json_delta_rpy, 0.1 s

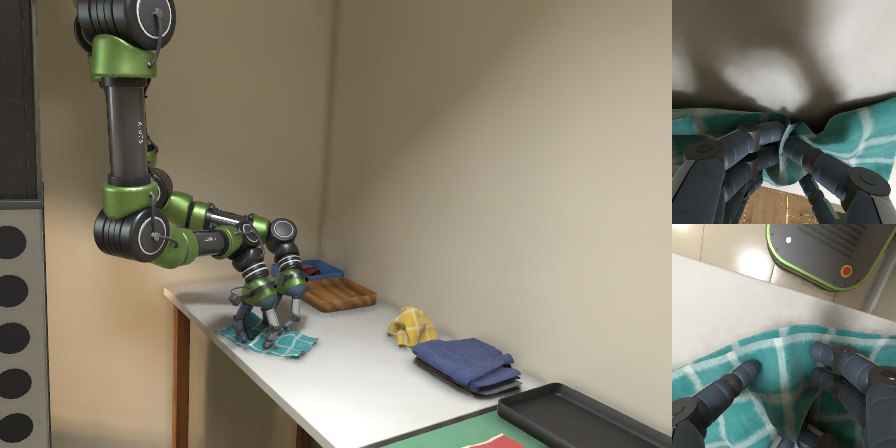R 383 -61 818, -1 2 -100, -50 87 2, 42, tips 0 -30 145, 12 29 147, -12 29 146. L 445 -21 821, -33 -20 -92, 50 -86 0, 0, tips 0 8 142, 12 -8 145, -12 -9 145. Base. Camera -36 -1337 1376, 42 89 -20, 91 -42 6

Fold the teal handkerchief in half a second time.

{"right": {"grip": 0.25}}
